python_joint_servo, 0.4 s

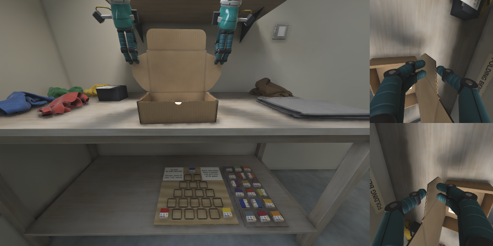R joints 119 48 -75 62 83 -79 -141, 724 -151 1004, 42 2 -91, -91 -3 -42, 20, tips 0 -19 146, 12 18 147, -12 18 147. L joints 107 45 -50 65 64 -91 -139, 717 164 1004, 42 0 -91, 91 5 42, 20, tips 0 19 146, 12 -20 146, -12 -18 147. Torso joints 402. Base. Camera 191 -3 964, 92 -3 -39, -4 -100 0
right.servo_j([2.077, 0.842, -1.313, 1.081, 1.453, -1.370, -2.462])
right.gripper.move(0.020)
right.move_thumb(0.000, -0.019, 0.146)
right.move_index(0.012, 0.018, 0.147)
right.move_middle(-0.012, 0.018, 0.147)
left.servo_j([1.875, 0.786, -0.879, 1.132, 1.123, -1.597, -2.418])
left.gripper.move(0.020)
left.move_thumb(0.000, 0.019, 0.146)
left.move_index(0.012, -0.020, 0.146)
left.move_middle(-0.012, -0.018, 0.147)
torso.move(0.402)
base.move(0.000, 0.000, 0.000)

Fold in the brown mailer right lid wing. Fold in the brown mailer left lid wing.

right.servo_j([2.079, 0.824, -1.312, 1.079, 1.447, -1.371, -2.447])
right.gripper.move(0.004)
right.move_thumb(0.000, -0.011, 0.146)
right.move_index(0.012, 0.009, 0.147)
right.move_middle(-0.012, 0.010, 0.147)
left.servo_j([1.882, 0.763, -0.885, 1.117, 1.114, -1.596, -2.402])
left.gripper.move(0.006)
left.move_thumb(0.000, 0.011, 0.146)
left.move_index(0.012, -0.014, 0.146)
left.move_middle(-0.012, -0.010, 0.147)
